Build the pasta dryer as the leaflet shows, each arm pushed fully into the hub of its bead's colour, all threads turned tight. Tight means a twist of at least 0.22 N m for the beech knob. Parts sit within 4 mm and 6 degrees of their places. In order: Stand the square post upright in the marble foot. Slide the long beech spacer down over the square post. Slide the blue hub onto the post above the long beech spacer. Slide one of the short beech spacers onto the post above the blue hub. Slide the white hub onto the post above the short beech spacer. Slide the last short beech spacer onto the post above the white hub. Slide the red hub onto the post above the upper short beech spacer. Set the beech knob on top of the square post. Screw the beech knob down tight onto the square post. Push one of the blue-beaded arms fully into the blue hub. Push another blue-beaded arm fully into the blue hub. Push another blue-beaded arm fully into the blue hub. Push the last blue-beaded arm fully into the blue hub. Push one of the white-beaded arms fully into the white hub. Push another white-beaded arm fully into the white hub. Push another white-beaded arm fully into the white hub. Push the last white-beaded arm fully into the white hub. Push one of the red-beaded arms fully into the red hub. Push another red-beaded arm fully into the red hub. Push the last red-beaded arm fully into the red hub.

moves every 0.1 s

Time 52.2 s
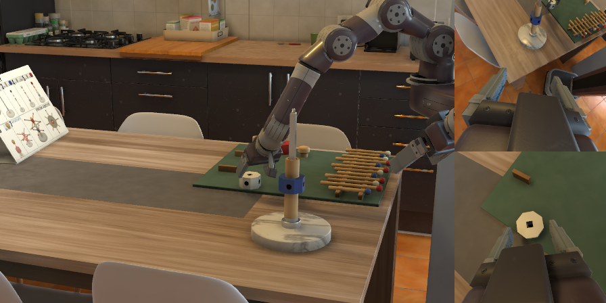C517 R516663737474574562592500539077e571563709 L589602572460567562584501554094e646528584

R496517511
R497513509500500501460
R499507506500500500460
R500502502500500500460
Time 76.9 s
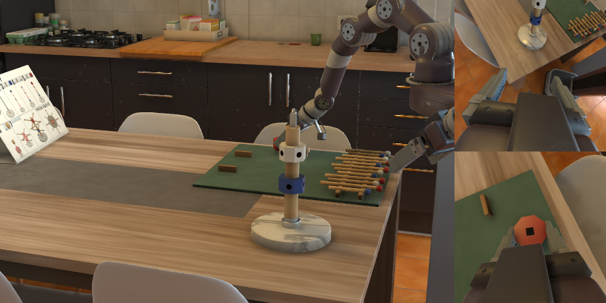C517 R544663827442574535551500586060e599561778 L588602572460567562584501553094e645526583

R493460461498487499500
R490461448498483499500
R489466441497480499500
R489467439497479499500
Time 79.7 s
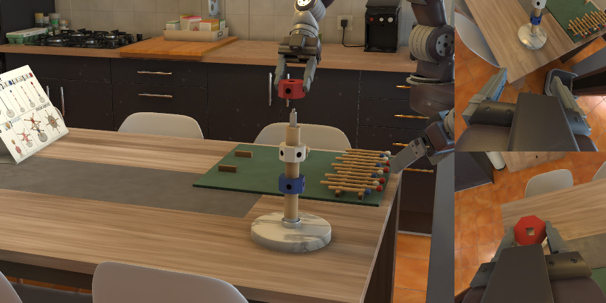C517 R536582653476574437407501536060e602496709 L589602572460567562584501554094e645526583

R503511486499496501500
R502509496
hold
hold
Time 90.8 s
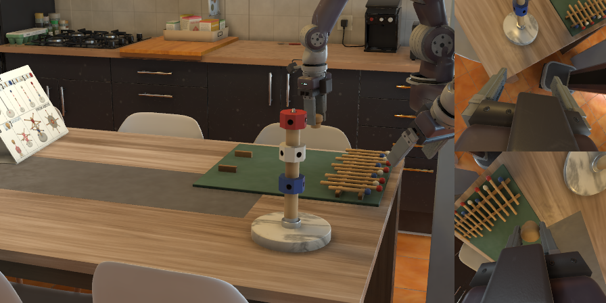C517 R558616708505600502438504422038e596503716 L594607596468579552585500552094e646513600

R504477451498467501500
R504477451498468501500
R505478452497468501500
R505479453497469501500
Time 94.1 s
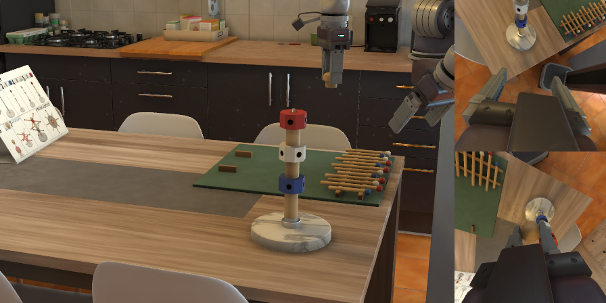C517 R562580669499600499525499403038e608480700 L594589596468579552585500552094e647495601

hold
hold
hold
hold
hold
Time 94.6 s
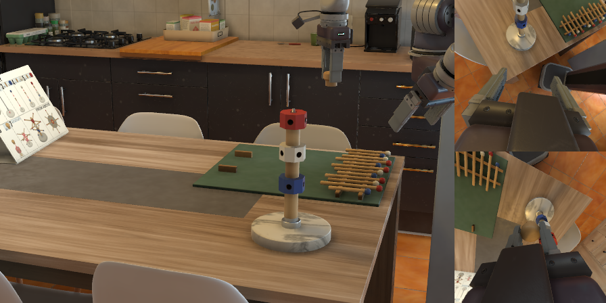C517 R562580669500600499525500403038e607479700 L594589596468579553585500552094e646494600

B502503497
B510511489
B520523477
B529533467
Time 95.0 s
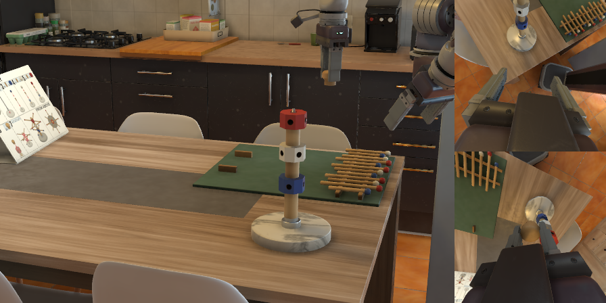C517 R560579668499600499521499402038e606479696 L590588595469579553587501550094e642494595

B536540460
B538542458
B536540459
B530533465
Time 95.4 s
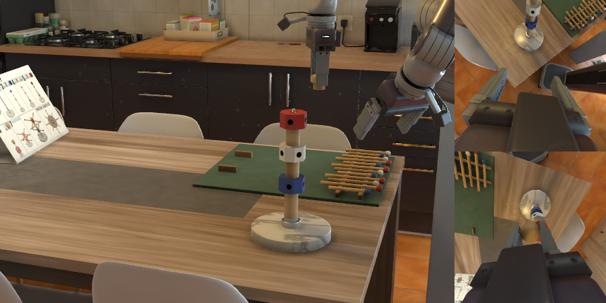C517 R551580657500600500510500400038e601479682 L572589580476578557592500539094e625494578

B521524475
L503496506 B511512487
hold
hold
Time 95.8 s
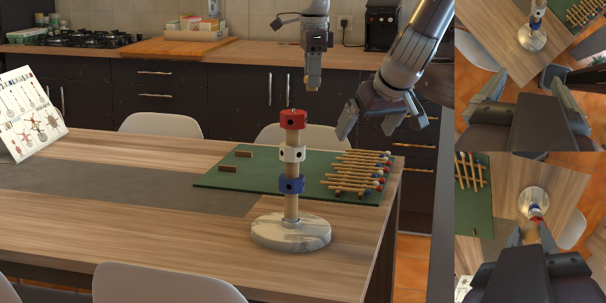C517 R548580655500600500505500400038e599478677 L565588578479579558594500534094e618493572

hold
hold
hold
hold
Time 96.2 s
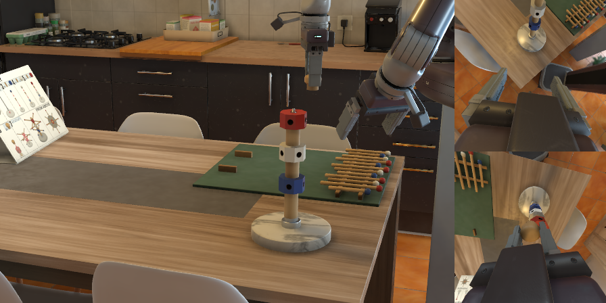C517 R548580656499600499505500400038e599479677 L565588578479579558594500534094e618494572

hold
hold
hold
hold
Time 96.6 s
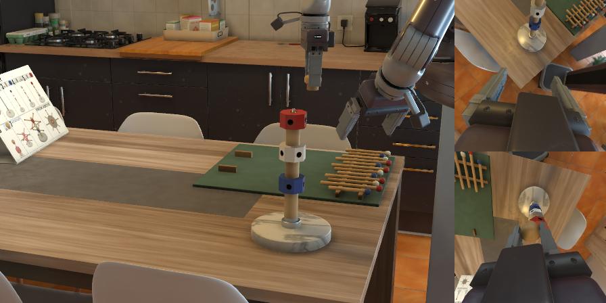C517 R549580656499600499505499400038e599479677 L565588578479579558594500534094e618494572

R493504496501501501500
R486509491502502502500
R481513489
R479514491500500500500
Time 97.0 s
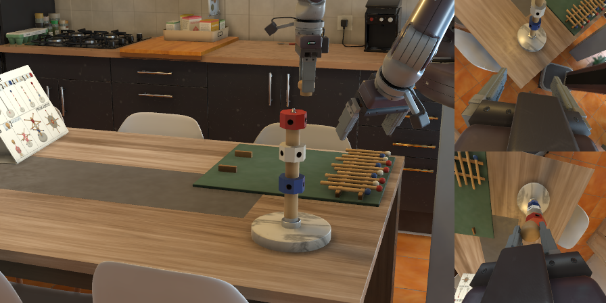C517 R543583653498600502503502400038e594482674 L565588578479579558594500534094e618494572

R482512494498499499500
R487508497497498500500
R493504500
hold
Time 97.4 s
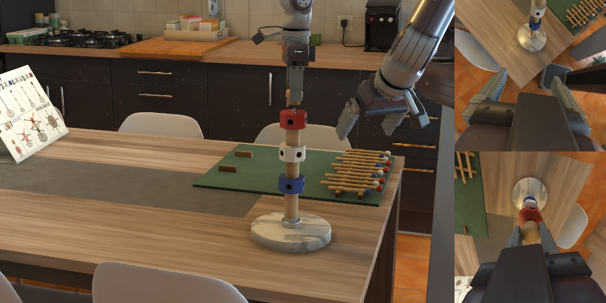C517 R537587651499600499505499400038e588487673 L565588578479579558594500534094e618494572

R501499501500500500500
hold
R501499500
hold
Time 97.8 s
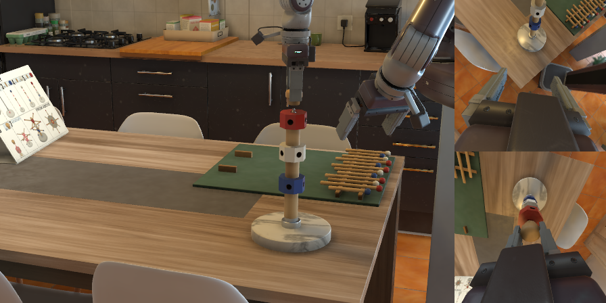C517 R537587651499600499505499400038e588487673 L565588578479579558594500534094e618494572

hold
hold
R501502501
R500505501
R500504501
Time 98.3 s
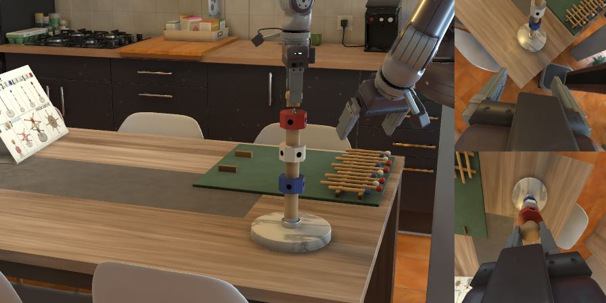C517 R537589651499600499505499400038e587488672 L565588578479579558594500534094e618494572

R501501501
hold
hold
hold
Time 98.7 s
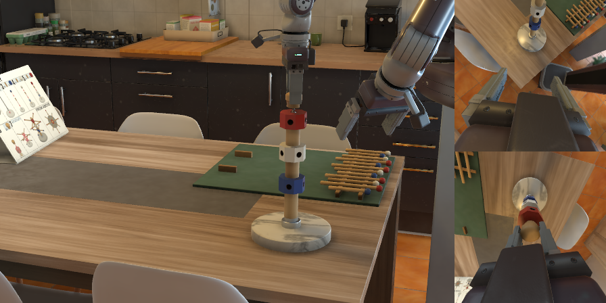C517 R537589651499600499505499400038e587488672 L565588578479579558594500534094e618494572

R501501501
R501503501
R501504501
R501503501
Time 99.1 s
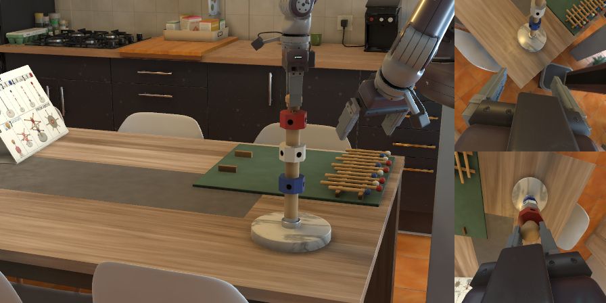C517 R537591651499600499505499400038e587488672 L565588578479579558594500534094e618494572

R501502501
hold
hold
R501500500500522500500
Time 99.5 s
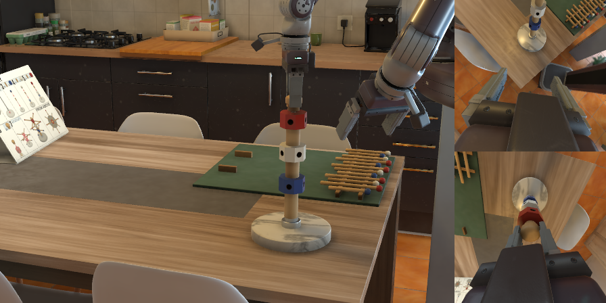C517 R537591651499600499502499400038e587489672 L565588578479579558594500534094e618494572

R501500500500545500500
R501501501500554500500
R501501501499554500500
R501501501499554500500
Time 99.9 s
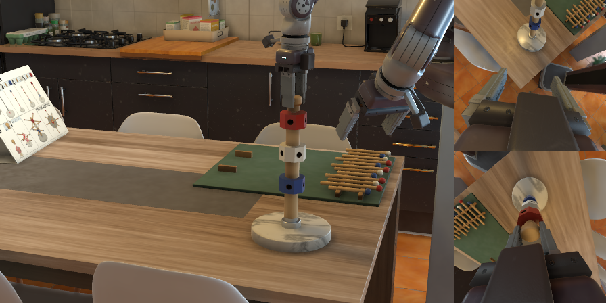C517 R537591651499600499431499428038e586489672 L565588578479579558594500534094e618494572

R501501501500555500500
R501501501500555500500
R501501501500555500500
R501501501500555500500
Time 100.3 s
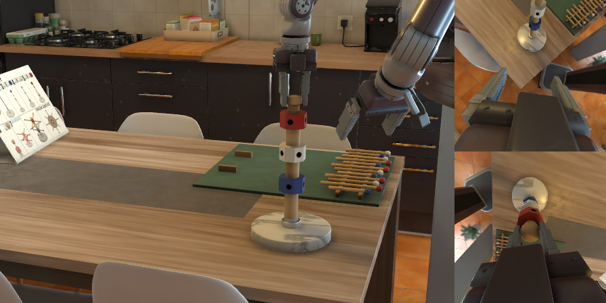C517 R537591651500600499400500500038e586489672 L565588578479579558594500534094e618494572

R501501501500555500500
R501501501500555500500
R501501501500555500500
R501501501500555500500
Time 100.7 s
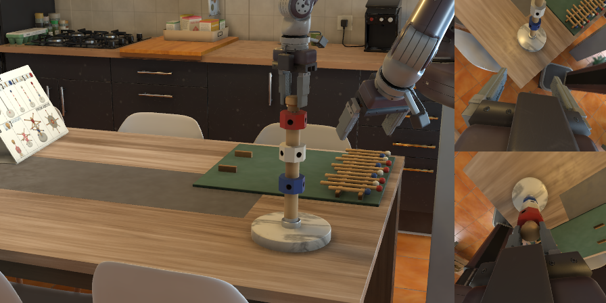C517 R537591651500600499432500573038e586489672 L565588578479579558594500534094e618494572

R501501501500555501500
R501501502500554500500
R501501502500554500500
R501501501500554500500
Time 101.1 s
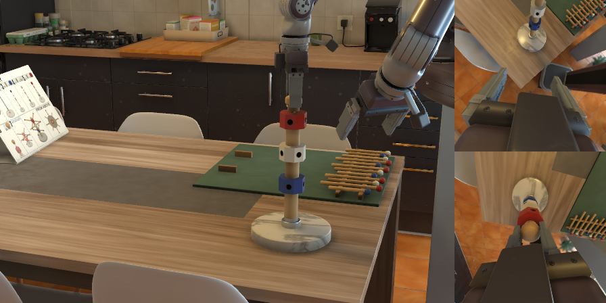C517 R537591651499600499505501600038e586489672 L565588578479579558594500534094e618494572

R501501501500555500500
R501501501500555500500
R501501502500555500500
R501501501500554500500
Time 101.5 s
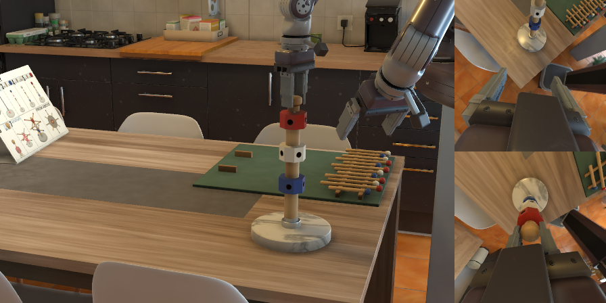C517 R537591651499600499576501565038e586489672 L565588578479579558594500534094e618494572

R501502501500555500500
R501502501500555500500
R501502502500555500500
R501502502500554500500
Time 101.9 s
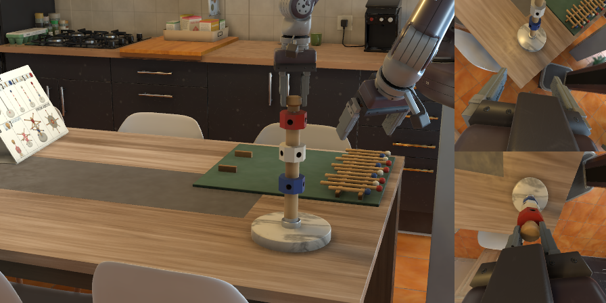C517 R537591651499600499600501490038e586489672 L565588578479579558594500534094e618494572

R501502501500554500500
R501502501500554500500
R501502501499551500500
R501502501499532500500
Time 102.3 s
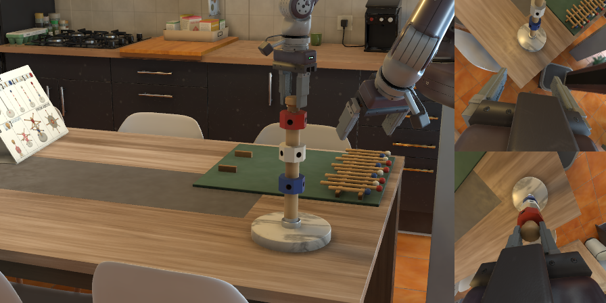C517 R537591651499600499567500425038e586489672 L565588578479579558594500534094e618494572

R501501501500512500500
hold
hold
R502502502500500500511
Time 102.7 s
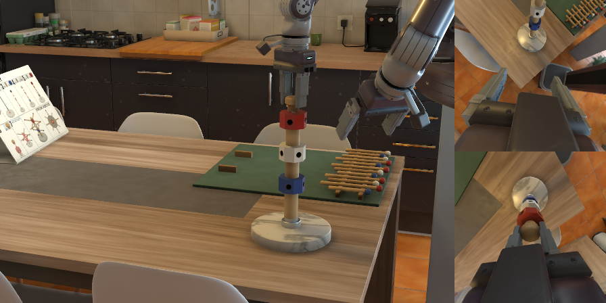C517 R537591651499600499563500422043e586489672 L565588578479579558594500534094e618494572

hold
R501500501500496500500
R501498500500477500500
R501498500500457500500
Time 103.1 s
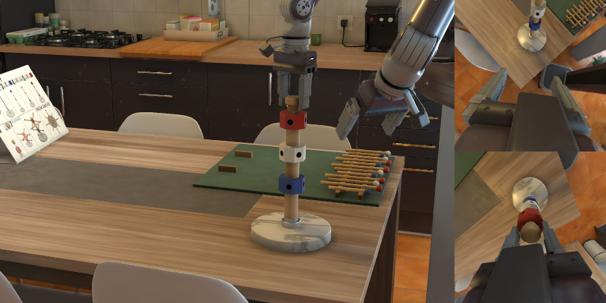C517 R537592651499600499579500438049e586489672 L565588578479579558594500534094e618494572

R501499501500447500500
R501499501500446500500
R500499501500446500500
R500499501500445500500
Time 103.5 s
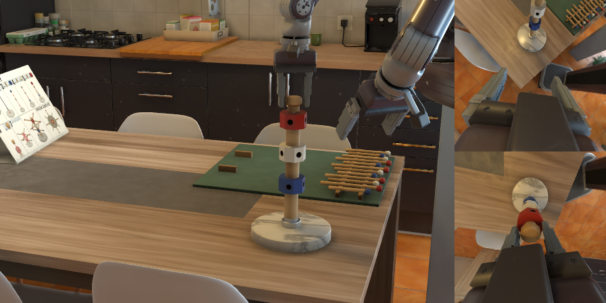C517 R537592651499600500599501514049e586489672 L565588578479579558594500534094e618494572

R501499501500445500500
R501499501500446500500
R501499501500446500500
R501500501500445500500
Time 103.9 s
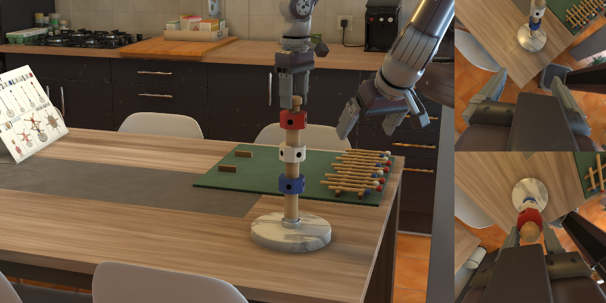C517 R537592651499600499559501581049e586489672 L565588578479579558594500534094e618494572

R501499500500445500500
R501499500500446500500
R501499501500446500500
R501499501500445500500
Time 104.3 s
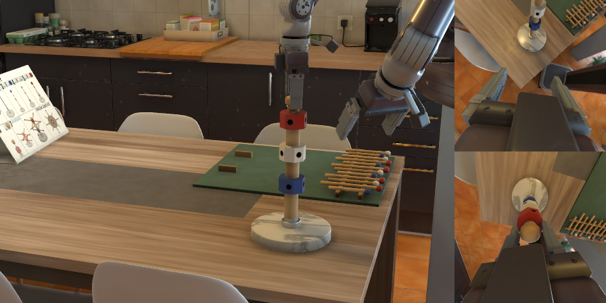C517 R537592651499600499482501598049e586489672 L565588578479579558594500534094e618494572

R501499501500445500500
R501499501500445500500
R501499501500446500500
R501499501500446500500
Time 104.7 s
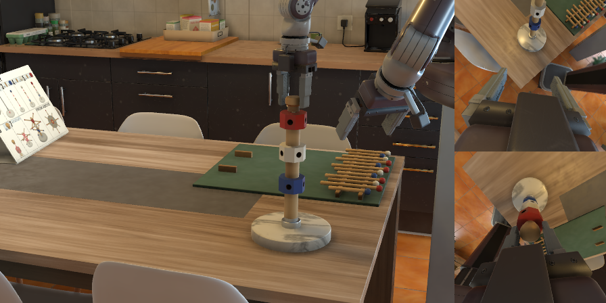C517 R537592651500600499417500555049e586489672 L565588578479579558594500534094e618494572

R501500501500446501500
R501500500500445501500
R501499500500445500500
R501499501500446500500
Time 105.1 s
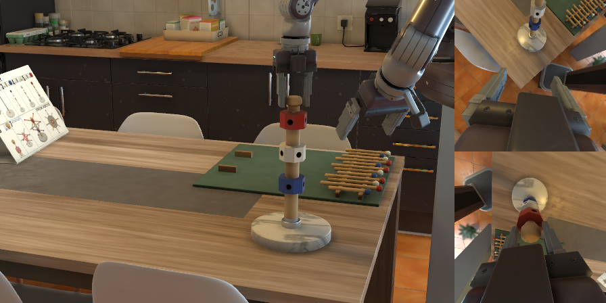C517 R537592651500600499403499478049e586489672 L565588578479579558594500534094e618494572

R501499501500445500500
R501499501500445501500
R501499501500445501500
R501499501500446500500
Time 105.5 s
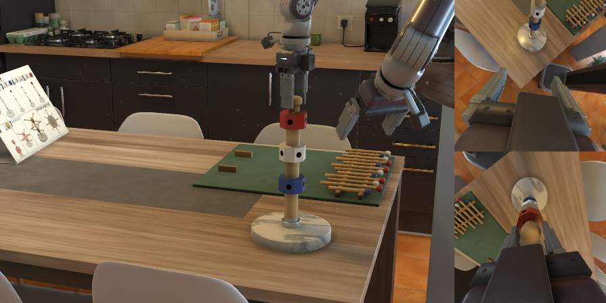C517 R537592651499600499449499414049e587489672 L565588578479579558594500534094e618494572

R501499501500446500500
R501499500500449500500
R501499500500468500500
R501499501500488500500
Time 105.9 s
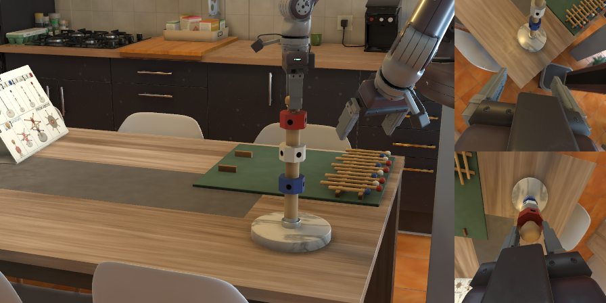C517 R537592651500600500505500400049e586489672 L565588578479579558594500534094e618494572

hold
R501499501500500500460
R501499501500500500460
R501499500500500501460
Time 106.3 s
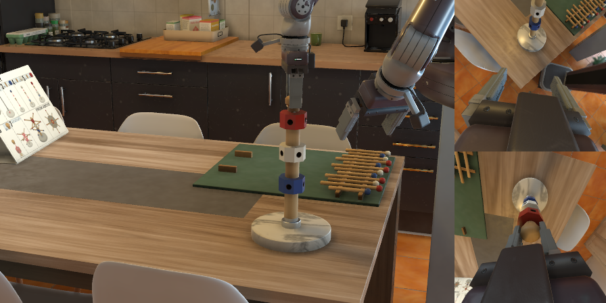C517 R537591651500600500506500400038e586489672 L565588578479579558594500534094e618494572

hold
R501499501500504500500
R500499501499523500500
R500499501499543500500
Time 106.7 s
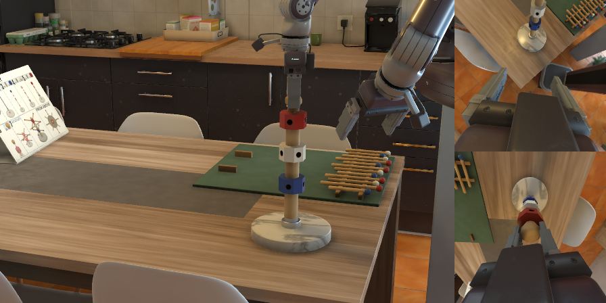C517 R537591651499600499483499402038e587489672 L565588578479579558594500534094e618494572

R501500501500553500500
R501500501500554500500
R501500501500554500500
R501500501500555500500
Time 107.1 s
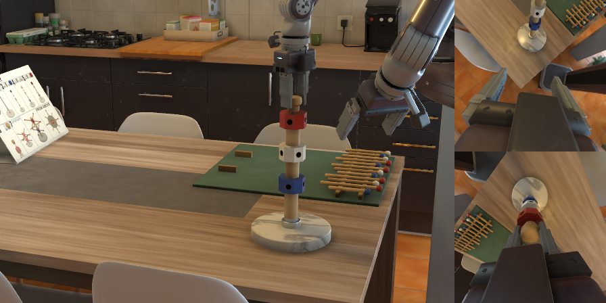C517 R537591651500600500417499444038e586489672 L565588578479579558594500534094e618494572

R501500501500555500500
R501500501500554500500
R501500501500555500500
R501500501500555500500
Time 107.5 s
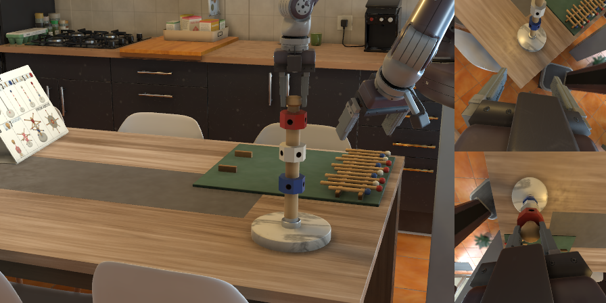C517 R537592651500600499402500521038e586489672 L565588578479579558594500534094e618494572

R501500501500555500500
R501500501500555500500
R501500501500554500500
R501500501500554500500
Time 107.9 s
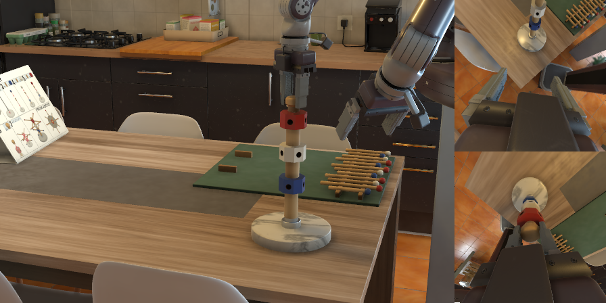C517 R537592651500600499447500585038e586489672 L565588578479579558594500534094e618494572

R501500501500555500500
R501500501500554500500
R501500501500554500500
R501500501500554500500
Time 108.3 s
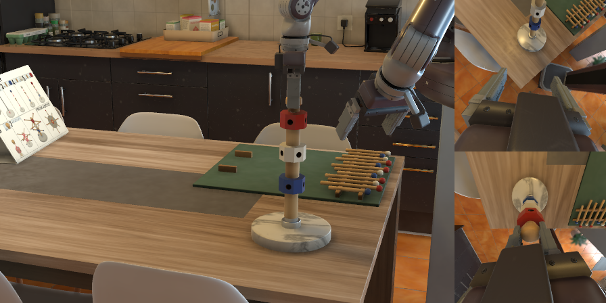C517 R537592651500600499525501597038e586489672 L565588578479579558594500534094e618494572

R501500501500555500500
R501500501500555500500
R501500501500555500500
R501500501500555500500
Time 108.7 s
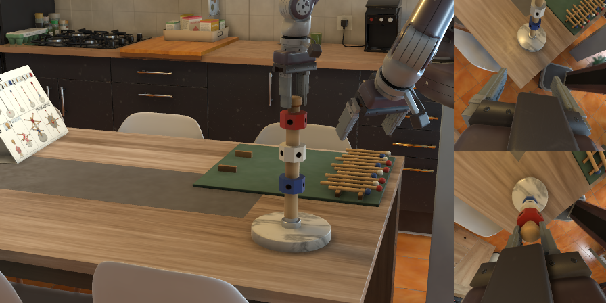C517 R537592651499600499587501549038e587489672 L565588578479579558594500534094e618494572

R501500500500555500500
R501500500500555500500
R501500501500555500500
R501500501500555500500
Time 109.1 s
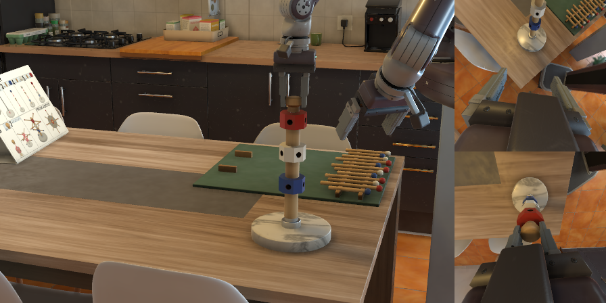C517 R537592651499600499596501471038e587489672 L565588578479579558594500534094e618494572

R501500501500554500500
R501500501500551500500
R501500501500532500500
R501500501500512500500
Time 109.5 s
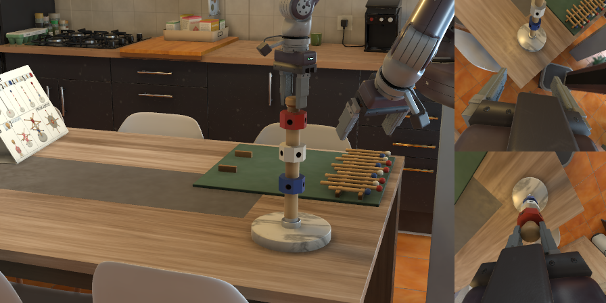C517 R537592651499600499564500423038e587489672 L565588578479579558594500534094e618494572

hold
hold
R500500500500500500511
hold
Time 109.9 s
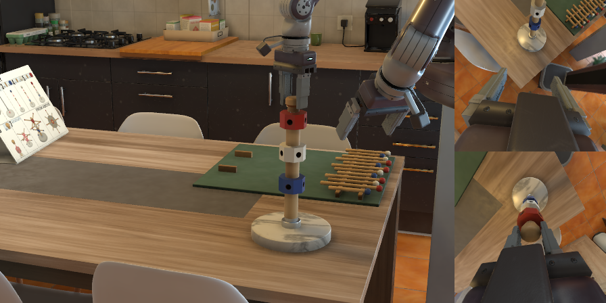C517 R537592651499600500563500422049e587490672 L565588578479579558594500534094e618494572

R501500501
hold
R501498501500496500500
R501498501500478500500
